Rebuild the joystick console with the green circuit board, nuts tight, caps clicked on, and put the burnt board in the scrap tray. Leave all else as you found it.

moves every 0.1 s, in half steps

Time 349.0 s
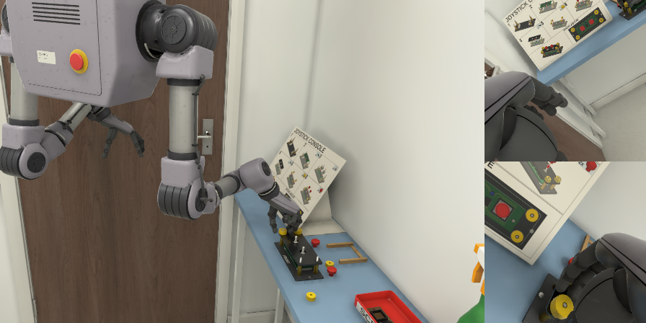C520 R541659534500600500594501534031t514524624i523570626m505570625r488541559l473539554e473602460 L407621578500600500406500465096t515512623i526395624m505394625r484394622l460398603e365601499

R500500496502392499500m500501500r500499506l500499505
R500500496501390502500m500499501r500499505l500499504
R501500497501390502500i500499500r500499504l500499503
R502498499501392502500m500499500l500500502
R501498497502392504500r500500501l500500501
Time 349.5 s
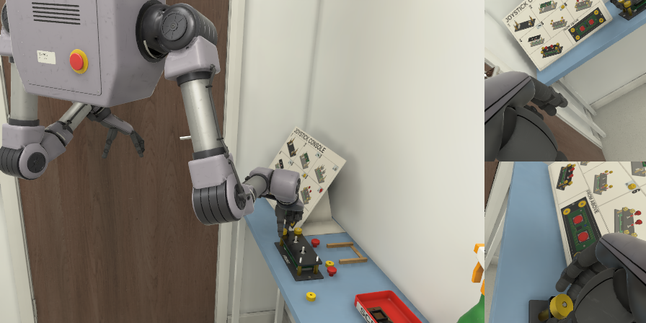C520 R541660534501600499520501598030t515524624i522569626m505569625r489540566l473538559e494595442 L407621577500600500406500465096t515512623i526395624m505394625r484394622l460398603e365601499

R502498499502390504500
R504498498499388503500
R502498499500392504500
R500498500500390504500
R503496501500398504500
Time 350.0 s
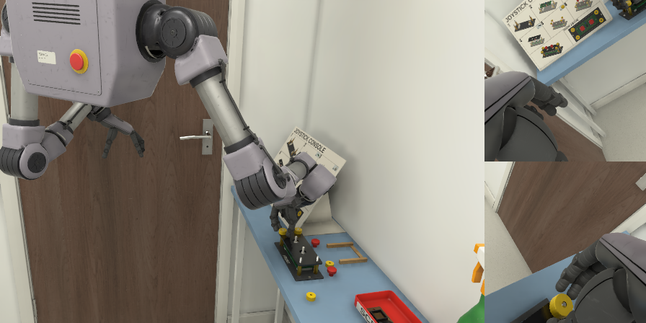C520 R541659533501600500426501568030t515524624i522569626m505569625r489540566l473538559e515589453 L407621577500600500406500465096t515512623i526395624m505394625r484394622l460398603e365601499

R501496502500434504500
R500498500499476503500
hold
hold
R499498503498500501500
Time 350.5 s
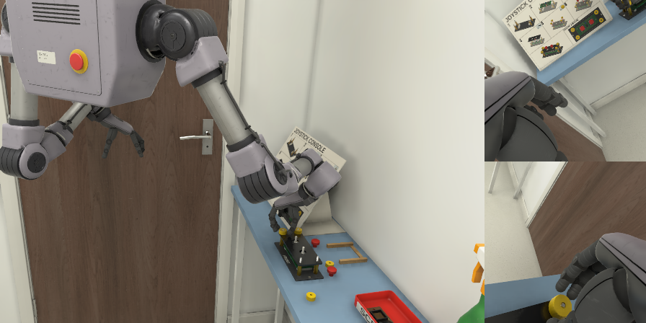C520 R541659533500600500415500552030t515524624i522569626m505569625r489540566l473538559e517590462 L407621578500600500406500465096t515512623i526395624m505394625r484394622l460398603e365601499

hold
Rt500503500i500496500m500497500
R500502500500502500500t500504500i499494500m500495500
Rt500504500
R499500498500502500500t500504500i499494500m500495500
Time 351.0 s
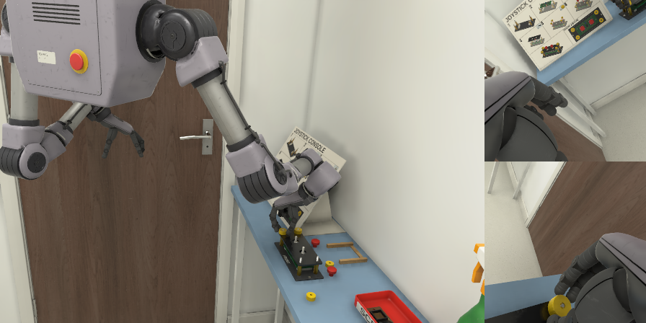C520 R541659533499600500415500553022t515528624i522564626m505565625r489540566l473538559e516590463 L407621578500600500406500465096t515512623i526395624m505394625r484394622l460398603e365601499

R500500500500504500500t500504500i499494500m500495500
R500500500t500499500i500498500m500495500
R500500500499526498500t501507498i500496498m500498498
R502502499499566498500t501515496i499493497m500495497r500500497l500500498
R501502497500596500500t502522493i499490496m500493496
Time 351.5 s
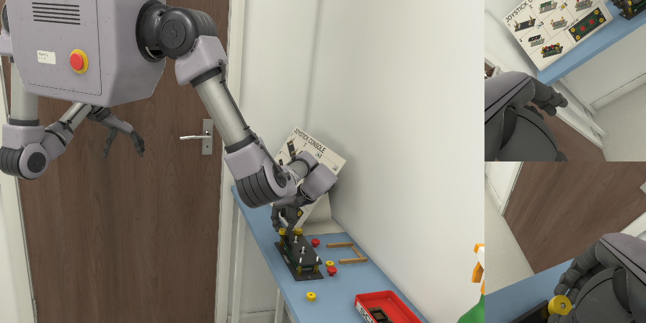C520 R541659533500600499438501578017t514530624i522562625m505562625r489540564l473538558e515590456 L407621578500600500406500465096t515512623i526395624m505394625r484394622l460398603e365601499

R499500498500608500500t502519494r500500497l500500497
R497500499502608499500i499489496r500500497
R496500502502610499500l500500498
R496500502501612497500r500500497l500500498
R498500501501610497500t504517495r500501497l500500498
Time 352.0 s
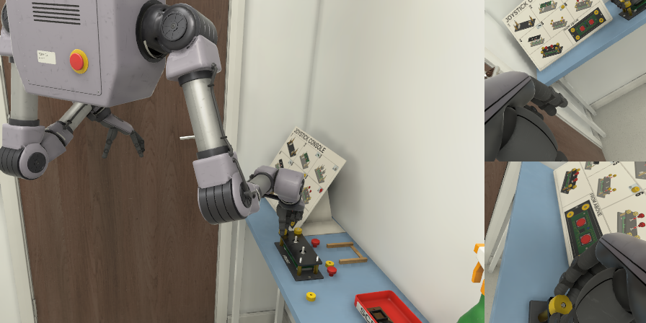C520 R541659534498600499536501593017t514531624i522562625m505563625r489540560l473538555e497594442 L407621578500600500406500465096t515512623i526395624m505394625r484394622l460398603e365601499

R498500501501612497500
R498500501499608498500r500501497l500501498
R497500504499610498500
R497500504498612496500
R499500503496612497500r500501499l500501498
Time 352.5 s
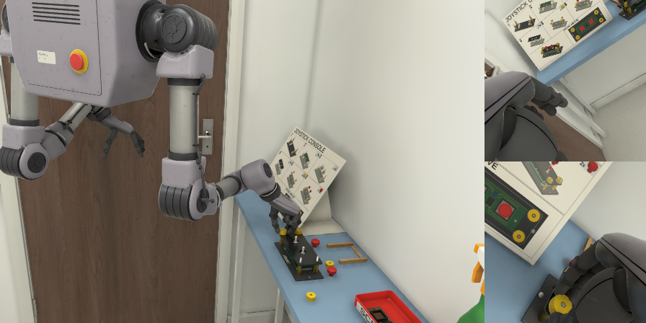C520 R541659534499600501598501518017t514531624i522562625m505563625r488542556l473539553e474602458 L407621577500600500406500465096t515512623i526395624m505394625r484394622l460398603e366601499

R499500503497612499500
R499500503499612498500
R499500503497612499500
R499498503497588499500
R499498503498540501500
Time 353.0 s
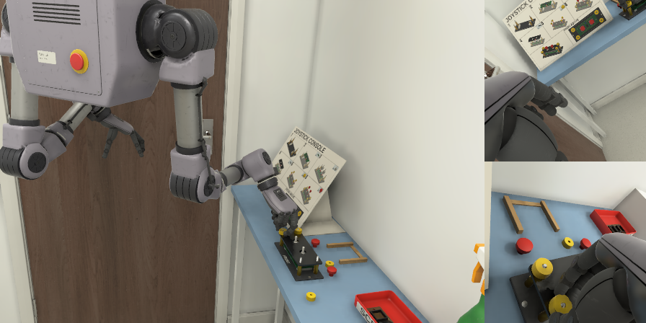C520 R541659534501600501575500434017t514531624i522562625m505563625r488542556l472540551e476602482 L407621578500600500406500465096t515512623i526395624m505394625r484394622l460398603e366601499

hold
R499498503498502501500
hold
hold
R499500503500498500500t502509498i499494499m500496499
Rt500501500i500499500m500499500
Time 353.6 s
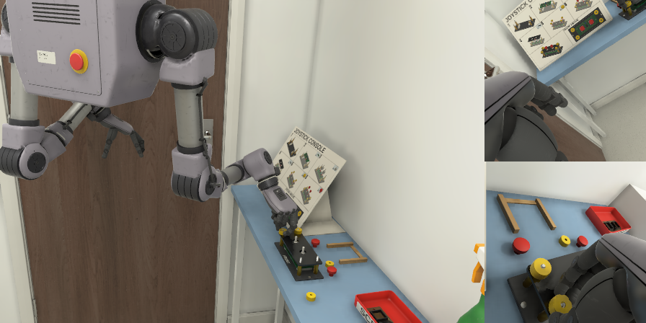C520 R541659534501600500574500433017t515531624i522563625m505563625r488542556l472540551e476602484 L407621577500600500406500465096t515512623i526395624m505394625r484394622l460398603e365601499

R499500503500498500500t500499500i500501500m500501500
R499500503500490500500
R498500501501452502500t500499499i500501499m500501499
R498500501501412502500t500499500
R497500499500394500500t500496500i500504499m500503499
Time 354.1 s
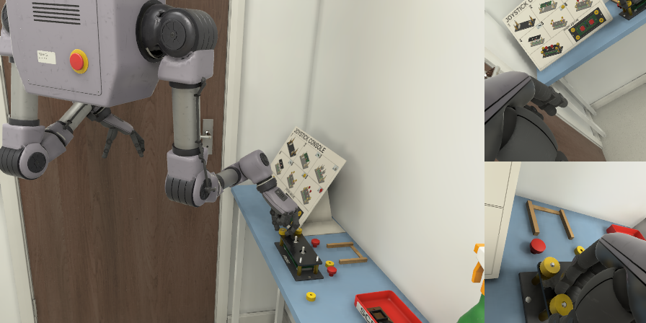C520 R541659534499600500593501462022t514529624i522565625m505566625r488542556l472540551e473603475 L407621578500600500406500465096t515512623i526395624m505394625r484394622l460398603e365601499

R497500499502390499500i500504500m500504500
R499500498502390499500
R500500496502388499500m500501500r500500501l500500501
R500500496503390501500t500499500r500499505l500499504
R499500498501390502500l500499504
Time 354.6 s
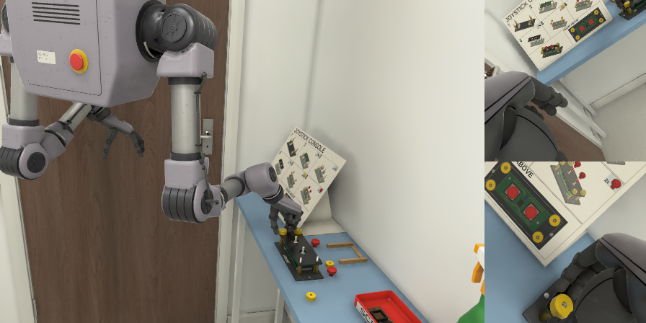C520 R540660534500600500580500560029t514526624i522569625m505569625r488542557l472539552e478600451 L407621577500600500406500465096t515512623i526395624m505394625r484394622l460398603e365601499

R501498497501390502500r500499505l500499504
R501498497501388502500t501499500r500499505l500499504
R503500496501388502500m500500501r500499504l500499504
R502498499502390504500r500499503
R502498499500392504500
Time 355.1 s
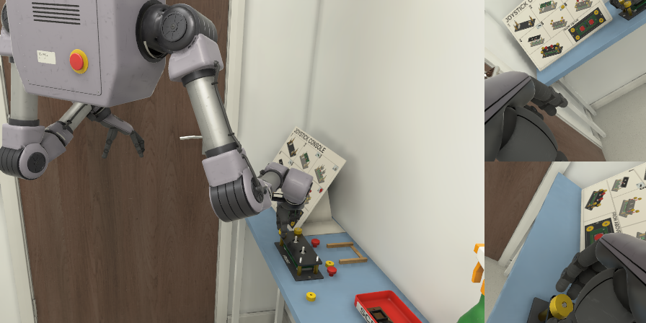C520 R541660533501600499488501599030t515524624i522569625m505569625r489540565l473538559e505591443 L407621577500600500406500465096t515512623i526395624m505394625r484394622l460398603e365601499

R502498499500390504500r500500501
R503498501500388504500
R503498501499398503500
R498498501499436503500
R497498499497476504500
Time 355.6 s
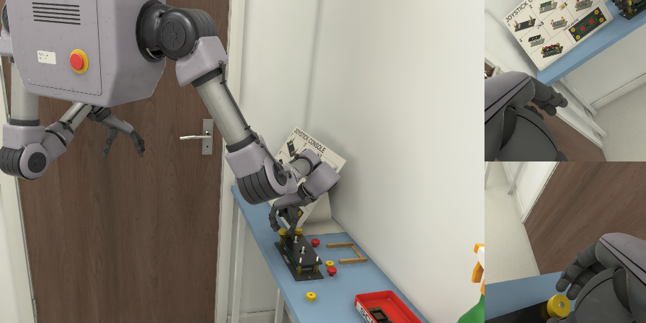C520 R541659534501600501415500553030t515524624i522569625m505569625r489540566l473538559e516590461 L407621578500600500406500465096t515512623i526395624m505394625r484394622l460398603e366601499

R500500496
hold
hold
hold
R500500500500502500500t500502501i500498501m500496500
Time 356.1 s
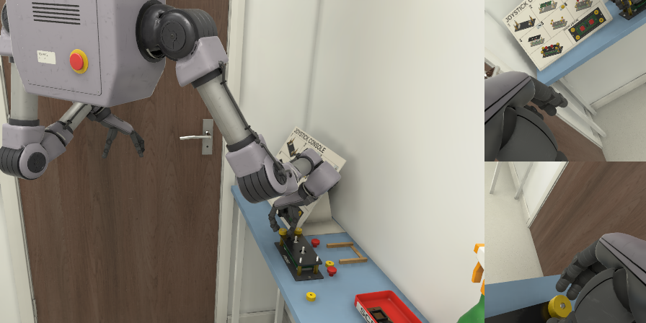C520 R541659533500600499414500552030t515524624i522569625m505569625r489540566l473538559e516590463 L407621578500600500406500465096t515512623i526395624m505394625r484394622l460398603e365601499

R500500500t500504501i500496501m500495500
R499500498500502500500t500504500i500495500m500494500
R500500500500502500500t500506500i499493500m500494500
R500500500500502500500t500505500i499493500m500494500
R500500500500504500500t499500500i499493500m500500499
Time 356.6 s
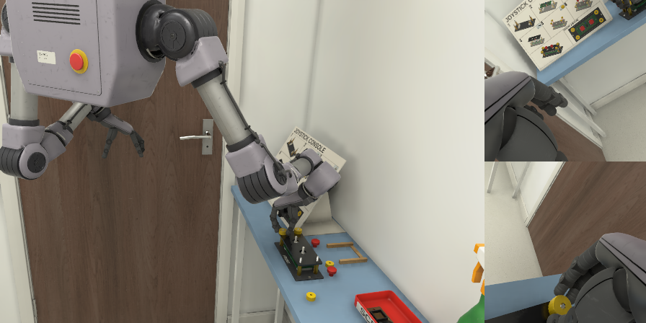C520 R541659533500600499415500553019t515528625i522562626m505563626r489540566l473538559e516590462 L407621578500600500406500465096t515512623i526395624m505394625r484394622l460398603e365601499

R500500500500526500500t500505498i500497498m500497498
R500502500499566498500t501514496i500494497m500493497r500500498l500500499
R501502497499596498500t502522493i499491496m500490496r500500497l500500497
R499500498502606499500t503521493i499490496m500490496
R498500501502610499500i499489497m500489496r500500497
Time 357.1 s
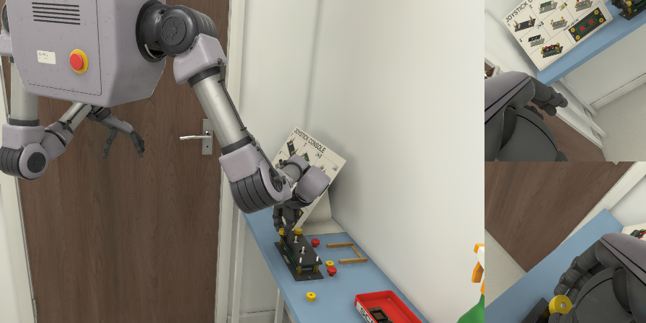C520 R541659533500600499464501593017t514530624i522562625m505562625r489540563l473538557e511589446 L407621578500600500406500465096t515512623i526395624m505394625r484394622l460398603e365601499

R498500501502612499500t503519494r500500497l500500498
R498500501502612499500l500500498
R498500501501610497500i499489496r500500497l500500498
R496500502499608498500l500501498
R496502502499610498500
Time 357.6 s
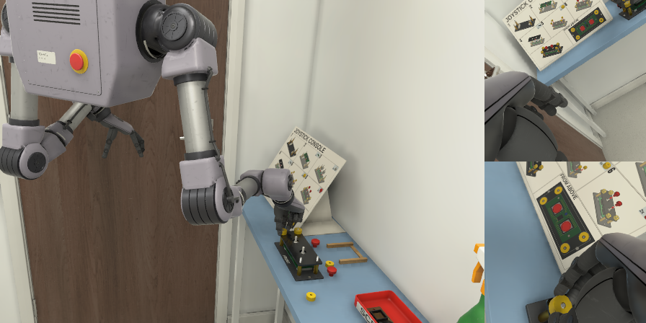C520 R541659534498600500561501579017t515530624i522562626m505562626r489540559l473538554e485598446 L407621578500600500406500465096t515512623i526395624m505394625r484394622l460398603e365601499

R498502501498612496500r500501498l500501498
R498500501498610496500
R498500501497614499500
R499502503497612499500r500501499l500501499
R499500503497612499500
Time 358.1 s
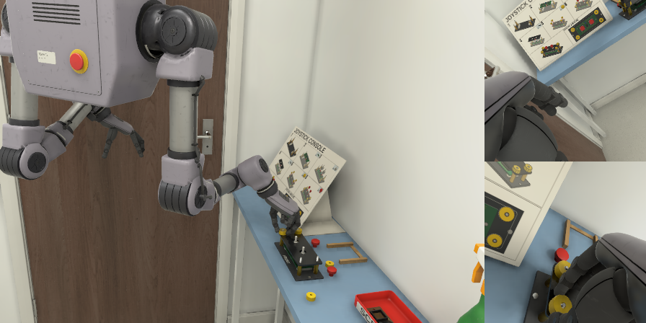C520 R541660534500600501599501487017t515530624i522562625m505562626r488541557l473539552e472603468 L407621578500600500406500465096t515512623i526395624m505394625r484394622l460398603e366601499

R499500503498612501500
R499500503498588501500
R496498502497542499500
hold
R496500502498502501500
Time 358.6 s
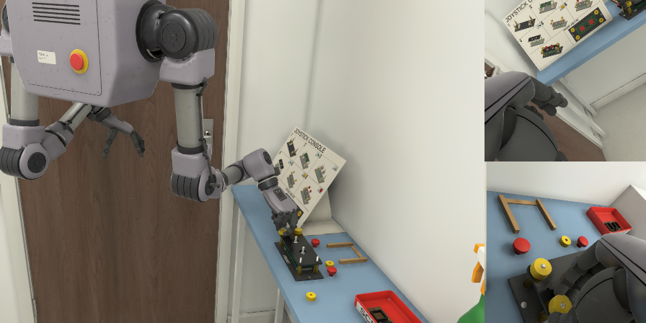C520 R541660534501600501574500433017t515531624i522562625m505562626r488542556l472540551e476602483 L407621577500600500406500465096t515512623i526395624m505394625r484394622l460398603e365601499

hold
Rt501510498i500494499m500494498
Rt501500500i500500501m500499500
R497500504501498502500t500499500i500501500m500501500
R497500504501496502500
R498502501501472502500t500499500i500500499m500500499
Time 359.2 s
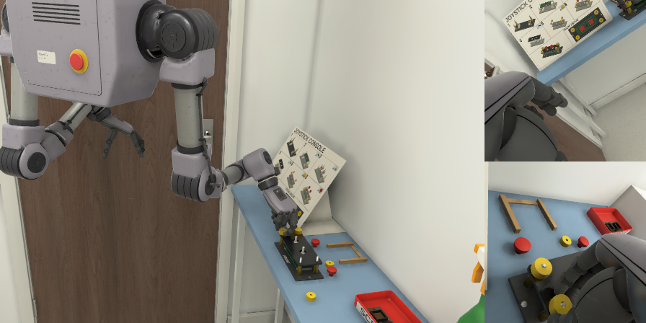C520 R541659534500600501575500434020t515529624i522564626m505564626r488542556l472540551e476602483 L407621577500600500406500465096t515512623i526395624m505394625r484394622l460398603e365601499

R498502501500430500500t500499500i500500499m500500499
R497502499500400500500t500495500i500504499m500504499
R497500499500392500500i501506500m500506500r500499505l500499504
R498500501500392500500i501506500m500506500r500498506
R499500498502390499500i500503500m500502500r500498506l500499505
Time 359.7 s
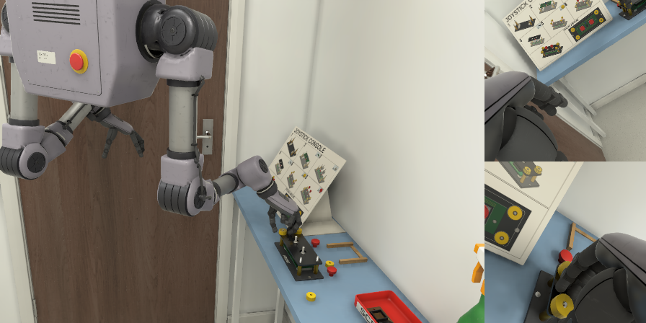C520 R541660534500600499599500514031t515525624i523570625m505570626r489541560l473539554e472602463 L407621578500600500406500465096t515512623i526395624m505394625r484394622l460398603e365601499

R498500496503390501500m500499500r500499505l500499504
R498500496501388502500i500499500l500499504
R501500497501388502500i500498500
R502500499501392502500r500500501
R501500497501390502500i500499500
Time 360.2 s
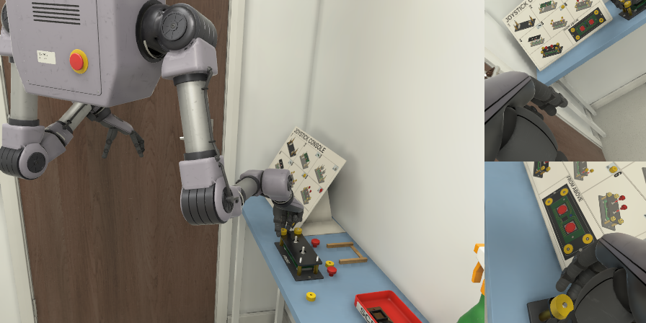C520 R540660534501600499539501592030t515524624i522569625m505569625r489540565l473538559e490596443 L407621577500600500406500465096t515512623i526395624m505394625r484394622l460398603e365601499

R502500499502390504500
R504500498500392504500
R504498498500390504500
R502498499500388504500
R502498499499390503500
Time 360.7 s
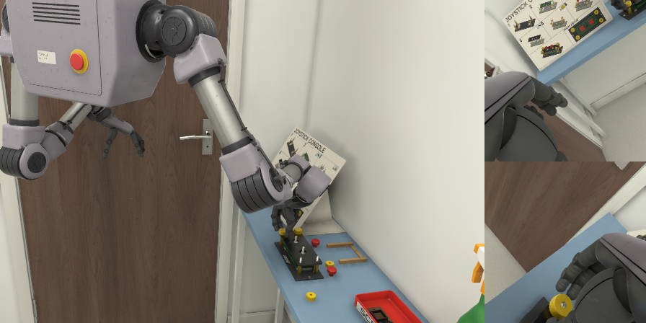C520 R541660533501600499441501581030t515524624i522569625m505569626r489540566l473538559e514589451 L407621577500600500406500465096t515512623i526395624m505394625r484394622l460398603e365601499

R501498502500414504500
R499498503500458504500
hold
R498500496498498501500
hold
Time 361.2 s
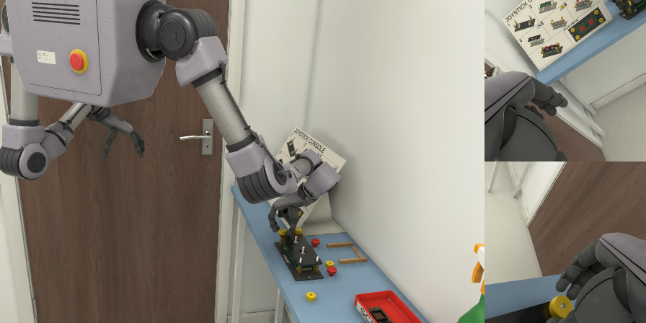C520 R541660533500600500415500552030t515524624i522569625m505569626r489540566l473538559e516590462 L407621577500600500406500465096t515512623i526395624m505394625r484394622l460398603e365601499

hold
hold
Rt500501500i500499500m500498500
R502500499t500505500i500495500m500494500
R502500499500502500500
Rt500504500i500495500m500494500
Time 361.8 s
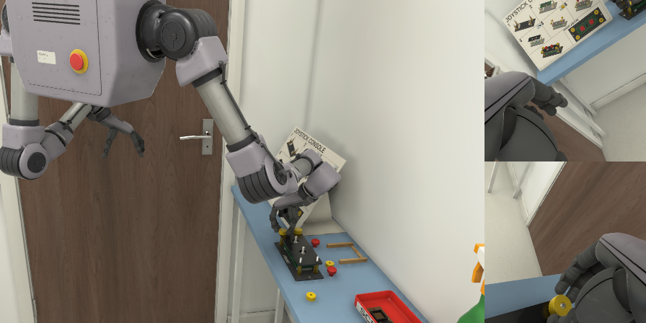C520 R541659533500600500415500553021t515528624i522565625m505564626r489540566l473538559e516590462 L407621578500600500406500465096t515512623i526395624m505394625r484394622l460398603e365601499

R500500500500504500500t500504500i500495500m500494500
Rt500499500i500495500m500499499
R500500500499510498500t500501500i500499500m500498499
R500502500499546498500t501509498i500497499m500495498r500500499l500500499
R502502499500584500500t501517495i500494498m500491497r500500497l500500497
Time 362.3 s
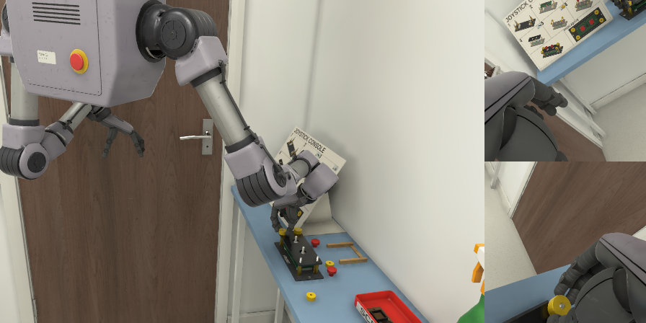C520 R541660534500600499431501572019t515529625i522563626m505562626r489540565l473538559e516590457 L407621578500600500406500465096t515512623i526395624m505394625r484394622l460398603e365601499

R499502498500602500500
R497502499500608500500t502516495i499491497m500491496r500500497
R497500499502612499500t502518494i499490496m500490495r500500497l500500498
R497500499502612499500l500500498
R498500501501610497500m500490496r500500497l500500498
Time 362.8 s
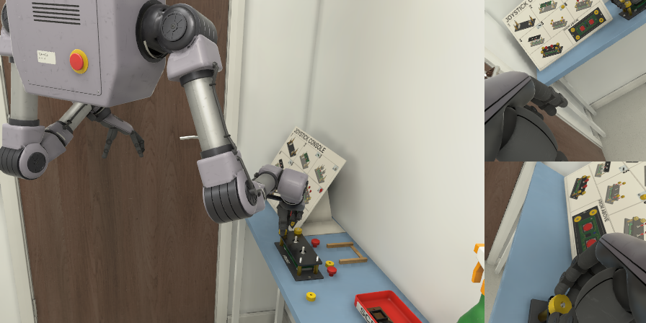C520 R541660534498600499525501597017t515531624i522563625m505562625r489540560l473538555e499593442 L407621578500600500406500465096t515512623i526395624m505394625r484394622l460398603e365601499

R496500502501610497500i499490497r500501497l500501498
R496500502501610497500
R499500503499610498500t503518494r500501498l500501498
R497500504499612498500
R499500503499612498500
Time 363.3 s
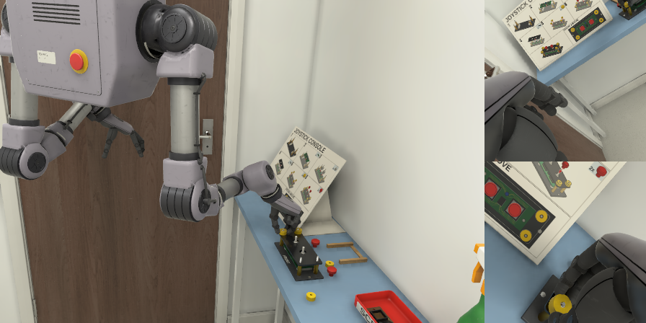C520 R541660534499600501596501528017t515531624i522563625m505562626r488541557l473539552e475601456 L407621578500600500406500465096t515512623i526395624m505394625r484394622l460398603e366601499

R499500503497610499500r500501499l500501499
R499500503497612499500
R500500504497614499500
R499500503497604499500
R499500503497566499500
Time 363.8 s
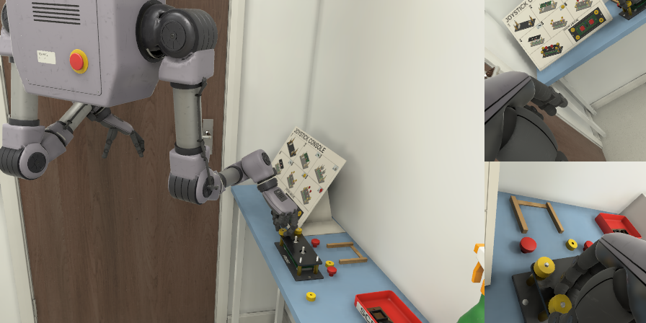C520 R541660534500600501577500436017t515531624i522563625m505562625r488542556l472540551e475602481 L407621578500600500406500465096t515512623i526395624m505394625r484394622l460398603e366601499

hold
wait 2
R499498503t502514496i499492498m500492497r500501500
Rt501505499i500497499m500497499
R499500503501498502500t500499500i500500499m500500499r500499500
R499500503501490502500i500501500m500501500r500499500
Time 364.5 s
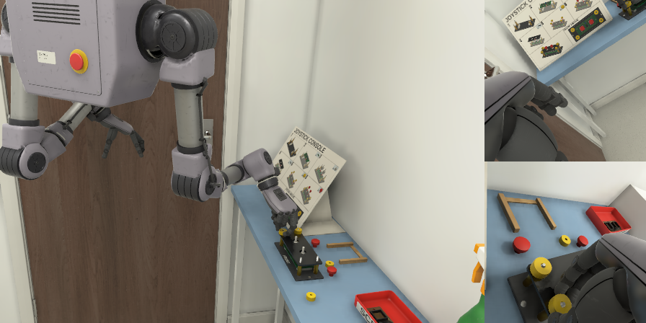C520 R541660534500600500574500433019t515530624i522564625m505563626r488542556l472540551e477602484 L407621577500600500406500465096t515512623i526395624m505394625r484394622l460398603e365601499

R499500503500454500500t500499500
R499500503500416500500t500499500i500501500m500501500
R497500499500398500500t500497500i500502500m500502500
R497500499502396499500t500495500i500505500m500506499r500499503l500499502
R497500499503394501500t500496500r500499505l500499504
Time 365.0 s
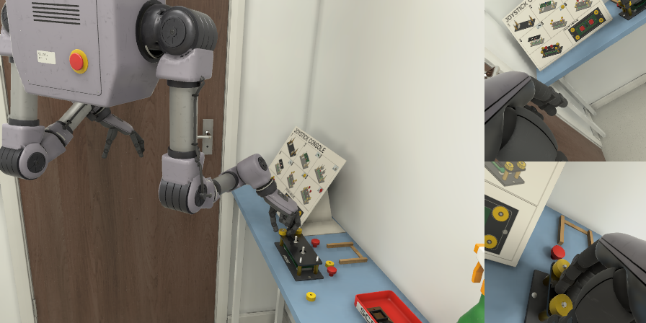C520 R541660534500600499600500499026t515527624i522567625m505567626r488541557l472539552e472603466 L407621578500600500406500465096t515512623i526395624m505394625r484394622l460398603e365601499

R499500498501394502500i500502500m500503500r500499505l501498505
R500500496503396501500m500500501r500499506l500499505
R501502497503398501500m500501501r500500505l500499504
R501502497501396502500r500500504
R501500497501396502500
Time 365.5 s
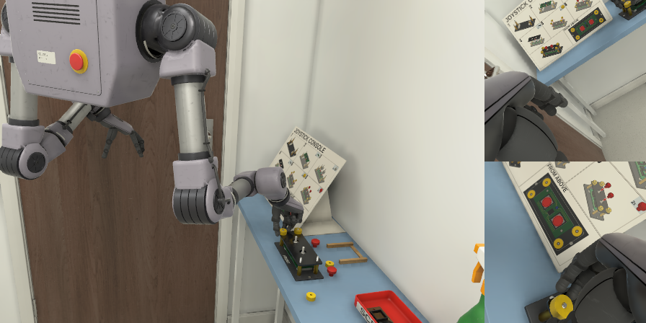C520 R541660534500600499556501583030t515525624i522569625m505569625r489540565l473537559e486598446 L407621577500600500406500465096t515512623i526395624m505394625r484394622l460398603e365601499

R501500497501398502500l500500501
R501500497501396502500
R502500499500396504500
R504500498500394504500
R504500498500396504500
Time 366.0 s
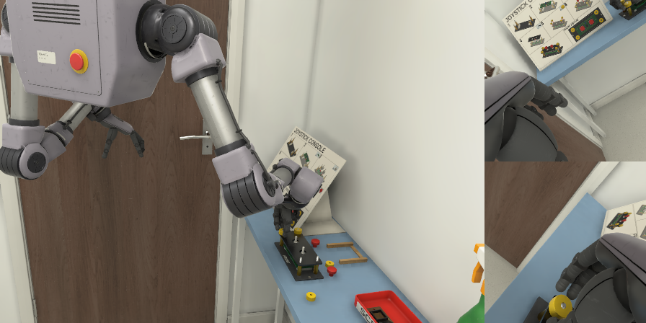C520 R541660534502600499463501593030t516525624i522569625m505570626r489540566l473537560e510590446 L407621578500600500406500465096t515512623i526395624m505394625r484394622l460398603e365601499

R502498499499402503500
R500498500500438504500
R497498499498478505500
hold
R500500500498500501500
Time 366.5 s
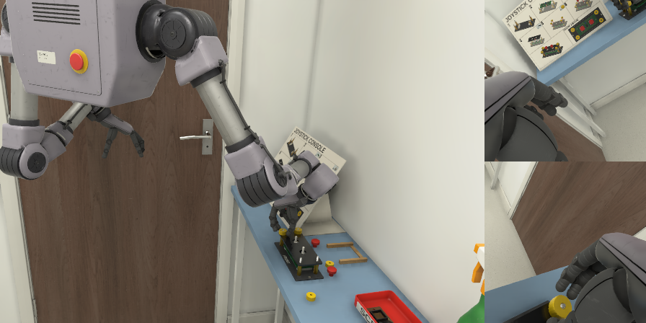C520 R541660533500600500424500565030t515525624i522569625m505570626r489540566l473537560e516590457 L407621577500600500406500465096t515512623i526395624m505394625r484394622l460398603e365601499

Rt500501500i500498500m500498500
Rt500504500i499495500m500495500
R499500498500502500500i499495500m500494500
R500500500500504500500t500504501i499494500m500494500
Rt500503500i499494500m500494500
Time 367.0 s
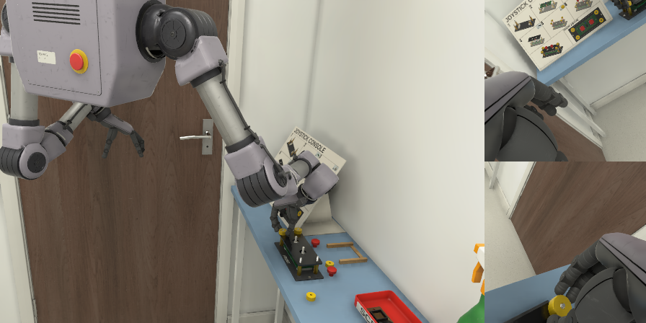C520 R541660533500600500425500567021t515528624i522564626m505564626r489540566l473537560e516590457 L407621578500600500406500465096t515512623i526395624m505394625r484394622l460398603e365601499

R500500500500502500500t500499500i499494500m500499500
R500500500500506500500t500508498i500496499m500496498r500500499l500500499
R502500499500528500500t501518495i499493497m500492496r500500497l500500497
R502502499500552500500t502522493i499491496m500491496
R500500500500562500500t502517495i499492497m500493497r500500497l500500497
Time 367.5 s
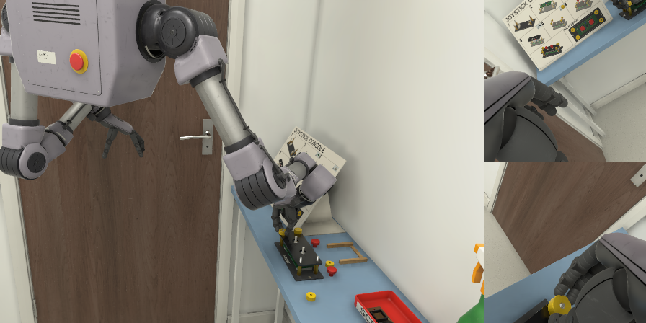C520 R541660533500600499441500581017t514530624i522562625m505562625r489540564l473537557e514589452 L407621578500600500406500465096t515512623i526395624m505394625r484394622l460398603e365601499

R498500501500564500500t503518494i499491496m500492496r500500497l500500498
R498500501499566498500t503520493i499489496m500490496l500500498
R498500501501564497500t504522492i499488496m500489495r500500497l500500498
R498500501502562499500l500501498
R498500501500564500500r500501497l500501498
